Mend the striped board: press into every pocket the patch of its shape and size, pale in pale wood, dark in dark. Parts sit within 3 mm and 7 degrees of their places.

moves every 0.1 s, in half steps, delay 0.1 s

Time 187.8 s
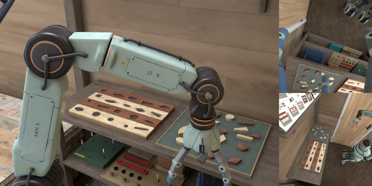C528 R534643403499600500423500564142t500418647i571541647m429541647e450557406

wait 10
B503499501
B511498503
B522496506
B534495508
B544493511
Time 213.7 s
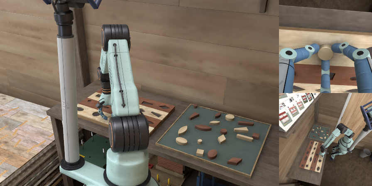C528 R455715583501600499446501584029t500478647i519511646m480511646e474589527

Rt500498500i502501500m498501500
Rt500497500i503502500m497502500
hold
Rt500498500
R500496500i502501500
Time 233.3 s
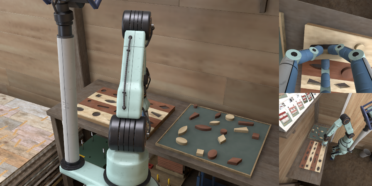C528 R495711559500600500435500576016t500486646i513506646m482510647e495575513

R500518500
R501514498
R500510500i497502499m505496497
R500506500
R500504500
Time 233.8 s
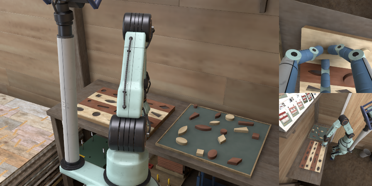C528 R495715559500600500435500576016t500486646i512506645m482510647e495577515

hold
hold
Ri498501500m504497499
Rt500501500i499500500m501499500
Rt500499500i501501500m499501500
Rt500497500i503502500m497502500
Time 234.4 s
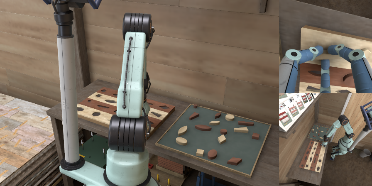C528 R495715559500600500435500576016t500486646i513506646m482510646e495577515

Rt500495500i505503500m495503500
Rt500490500i507505500m494504500
Rt500489501i506504501m494504501
Rt500491501m494504501
R500500500t500494501
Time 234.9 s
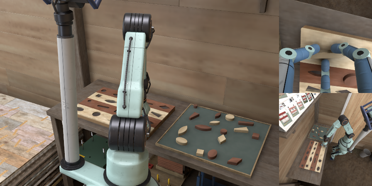C528 R495715559500600500435500576033t500476646i520511646m477513646e495577515

R500492500t500499500i499500500m501500500
R500484500t500504499i496498499m505497499
R499484496t500505499
R497488489
R493494481t500499500i501501500m500500501
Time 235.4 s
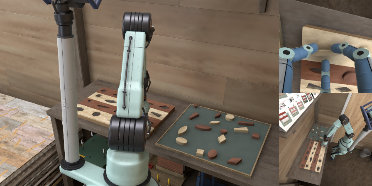C528 R495713558500600500435500576029t500477646i518510646m479512646e495575513

R491500479t500499501i504503501m500500501
R493506486t500499501
R499510496
R501510498
R501508498
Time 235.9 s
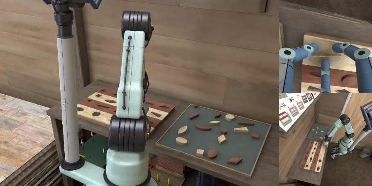C528 R493713555500600500435500576032t500476646i521512646m480512646e495574512

hold
hold
Rm498501502
hold
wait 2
Rm497501502
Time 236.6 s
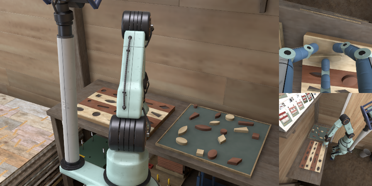C528 R493713555500600501435499576032t500476646i521512646m480511646e495574512

Rm497501503
hold
Rm496502503
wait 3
Rm495502502
R502500499t500497500i503501500m492504502
R508486500m491505502
R526474505498496499500i502501500m492504502
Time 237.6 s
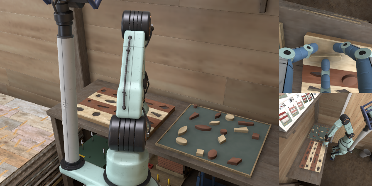C528 R494712555500600500435500576039t500474647i523513646m475514648e495573511

R547474508498492499500m500500499
R571480513500490500500m503498499
R591488516500488500500m504498498
R601494517500488500500
R601498517500490500500
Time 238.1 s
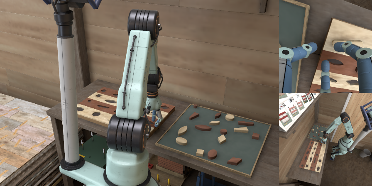C528 R514707558499600500428500569039t500473646i524513646m476514646e504573509

R605500518501490498500
R603500517499488498500
R605500518499488498500
R601500517501490498500
R603500519501490498500
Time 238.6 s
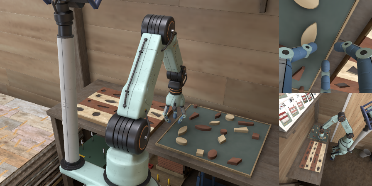C528 R542707563499600499421500562038t500473646i524513646m476514646e516579511

R603500517501488498500
R605502518501488498500
R603500517501490498500
R603500517501490498500
R601500517501488498500
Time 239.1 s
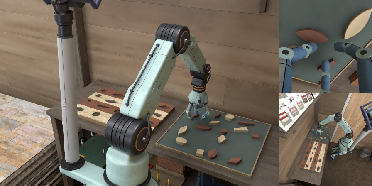C528 R570707568499600499415500553038t500473646i524513646m476514646e530590514

R591508516501488498500
R577518514500490500500
R555528511500492500500
R534532505501494498500
R514534502
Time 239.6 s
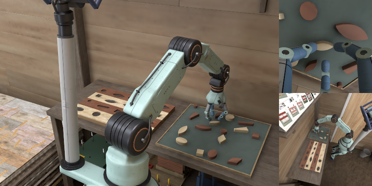C528 R588712571499600499411500545038t500473646i524513646m476514646e540603517

R504534501
R500530500
R499520502
R500512500
hold
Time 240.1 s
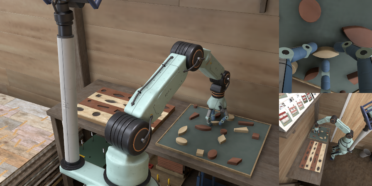C528 R589719571500600499411500545038t500473646i524513646m476514646e541607518

hold
hold
Rt500511500i491495500m510495500
Rt500503499i496498499m503498499
Rt500503500i497498500m502499500
Rt500504500i496498500m504498500
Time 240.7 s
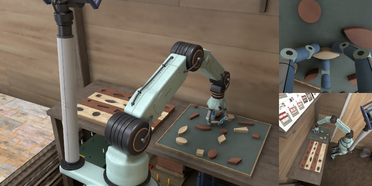C528 R589719571500600499411500545028t500478646i519511646m481511646e541607518

Rt500504501i497498501m503498501
Rt500504500i496498500m504498500
Rt500502498i497498498m503498498
Ri496498497m504497497
R500492500
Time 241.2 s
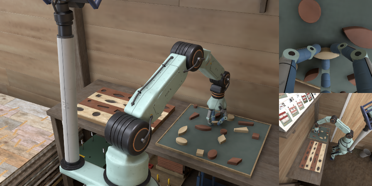C528 R589719571500600499411500545024t500481646i517509647m482511647e541607518

R500476500i497500499
R491462504500502500500i498501500m504498499
R477456508500506500500
R458462518500510500500
R437472527500514500500i497501499m505498498
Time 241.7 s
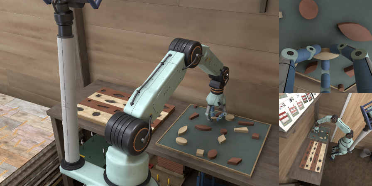C528 R586711572500600499412500548023t500481646i517509646m481511647e537600517

R421484533500516500500
R409492538500516500500t500501500
R402498540499516502500m504498498
R402500540499516502500
R402500540500516500500
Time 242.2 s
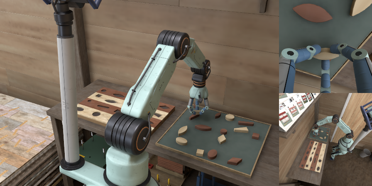C528 R562708582500600499420501560023t500481646i516509646m481511646e525595521

R400500540500516500500
R400500540499516502500m505497498
R402500540499516502500
R402500540501516502500
R402500540502516501500
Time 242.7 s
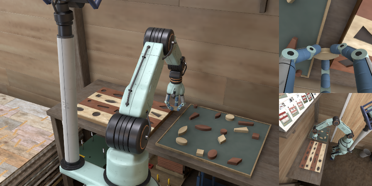C528 R535708593500600499430501572023t500481646i516509646m481511646e512594527

R400500540500516500500
R400500540499518502500
R400500540499518502500
R402500540500516500500
R402500540502516501500
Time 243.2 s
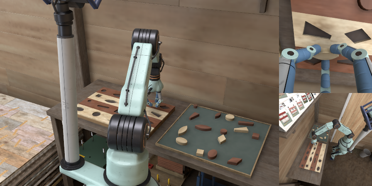C528 R509708603500600498443501582023t500481646i516509646m481511646e499598533

R400500540502516501500
R400500540499516502500
R402500540499516502500
R414502535502514501500
R435502526502512501500
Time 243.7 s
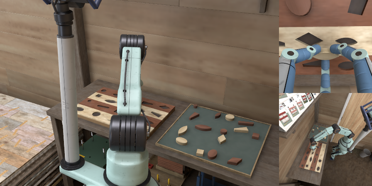C528 R482708614500600499456501590023t500481646i516509646m481511646e486606538

R463500515500510500500
R485498509
hold
R500500500m505498498
hold
R501508498
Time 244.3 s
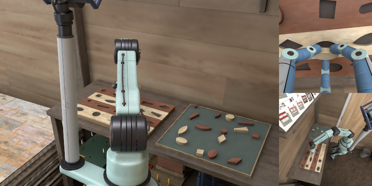C528 R475708617501600499461501592023t500481646i516509646m481511646e483608539

R499520498
R498528499499502502500
R498526499
R500522500
R500516500
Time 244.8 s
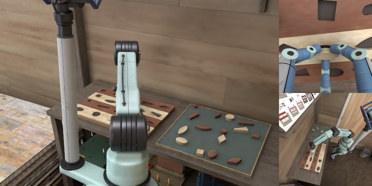C528 R475713617500600499462501592023t500481646i516509646m481511646e483611541

R500510500
R500506500
R500504500
hold
hold
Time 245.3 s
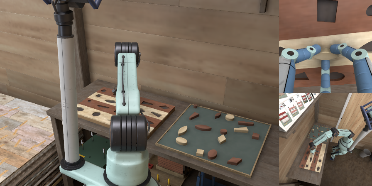C528 R475715617500600499462501592023t500481646i516509646m481511646e483612541

Ri499500500m502499499
Rt500501500i499500500m500500501
Rt500498500i502501500m498501500
R500502500t500495500i504502500m496502500
hold
hold
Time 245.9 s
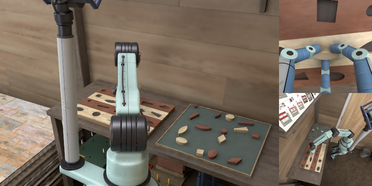C528 R475715617500600499462501592029t500478646i519510646m480511646e483612541

Ri502501500m497502501
Ri501501500
R500496500m497502501
R500488500
R499482498t500499500i501501500m500500501
R496484493m501499500
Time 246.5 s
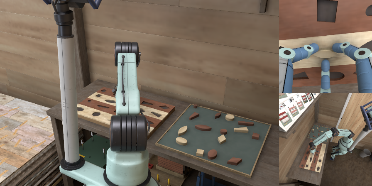C528 R475714617500600499462501592034t500476646i521512646m476514647e483611540

R489490487t500498501
R485498479
R486502482
R492508490
R497510497
